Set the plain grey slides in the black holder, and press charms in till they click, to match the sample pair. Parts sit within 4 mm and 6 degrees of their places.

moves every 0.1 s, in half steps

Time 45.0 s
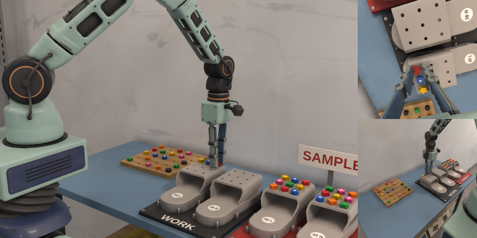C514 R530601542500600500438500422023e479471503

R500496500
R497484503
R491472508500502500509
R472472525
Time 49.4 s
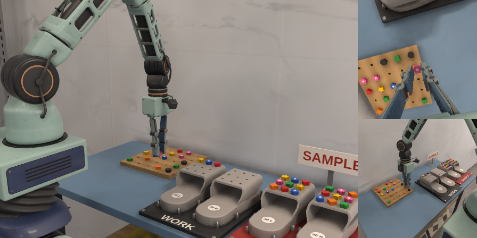C514 R486603575501600500438501422020e462466526

R565468422
R564472423498500501500
R565474424
R567476423
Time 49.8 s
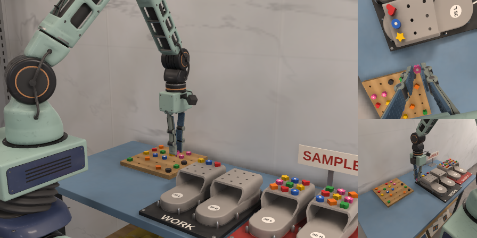C514 R501597558500600500438500422020e465462513

R562482427
R555486435500502500500
R542492450
R529498466
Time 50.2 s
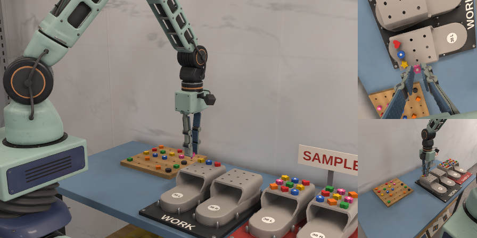C514 R511594545500600501437500422020e467461504

R516502482e510504487
R507502492
hold
hold
